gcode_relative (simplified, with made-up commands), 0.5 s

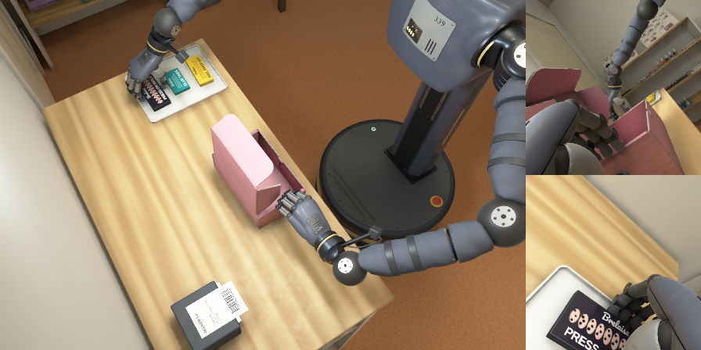R 701 -409 800, 0 0 -100, 100 5 0, 54, tips 15 10 125, 21 80 126, 4 78 125, -13 80 122, -27 78 109. L 560 133 851, 5 -68 -73, -4 73 -69, 21, tips 15 -29 124, 21 -64 125, 4 -65 125, -12 -65 122, -27 -67 110. Base. Camera 865 505 1891, -24 -41 -88, -85 52 -1

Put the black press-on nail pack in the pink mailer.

T1 G91 G1 X-0.6 Y-0.2 Z39.1 A0.0 B0.0 C0.0 S36.7
T1 M100 (thumb) 1.0 6.9 -1.0
T1 M100 (index) 0.0 -4.8 -1.0
T1 M100 (middle) -0.1 -3.6 -0.8
T1 M100 (ring) 0.0 -0.8 -0.9
T1 M100 (little) -0.9 -1.8 0.0
T2 G91 G1 X0.0 Y0.0 Z0.0 A0.0 B0.0 C0.0 S5.2
T2 M100 (middle) -0.2 1.2 -0.4
